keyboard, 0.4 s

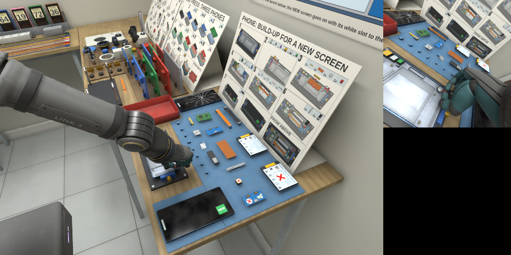R -66 485 390, -23 96 14, 93 18 31, 0, tips 15 30 90, 16 47 91, 6 37 58. Base. Camera 508, -3 66 75, 100 5 0

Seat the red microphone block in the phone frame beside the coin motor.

> d3 s2 thumb 0 1 -1 index -1 -1 0
